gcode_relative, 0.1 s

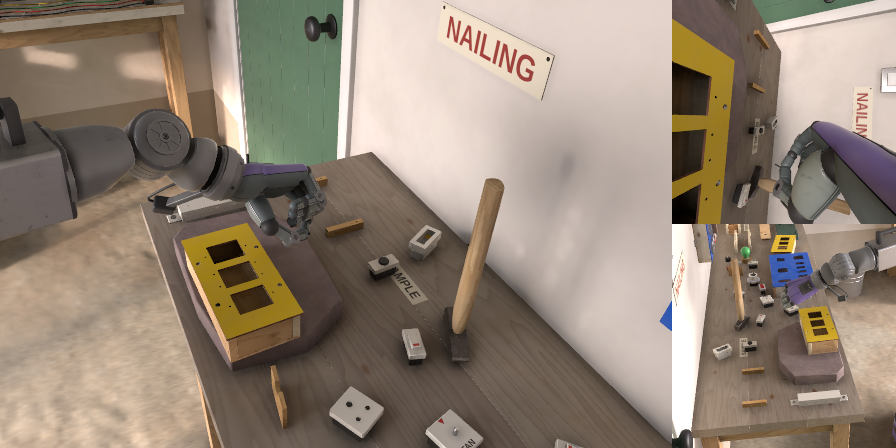R 795 116 148, 39 -61 -69, 84 55 0, 0, tips 18 43 103, 20 52 102, 7 35 80, -8 30 72, -18 31 65. Base. Camera 569 -379 601, 37 70 -62, 90 -44 3

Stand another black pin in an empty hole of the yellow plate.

G91 G1 X-0.5 Y-0.8 Z0.5 A-0.5 B-0.3 C-0.4 S0.0
